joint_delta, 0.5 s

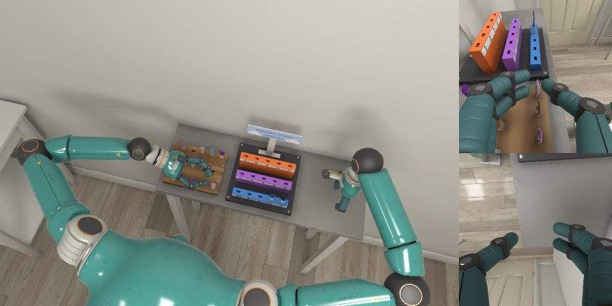R joints 110 95 -73 104 108 -97 29, 454 -371 179, 1 0 -100, 99 11 1, 44, tips 0 -31 145, 12 30 146, -12 31 147. L joints 70 79 -56 130 -68 27 -133, 403 44 92, 11 -88 -47, -99 -6 -12, 14, tips 0 16 145, 12 -15 147, -12 -14 146. Torso joints 425. Base. Camera -31 -174 1198, 44 14 -89, 34 -94 2

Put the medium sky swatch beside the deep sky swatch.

R499499499499499500500501t500500500i500500500m500500500 L218615733459769606176499t500499500i500500500m500500500 B500500500
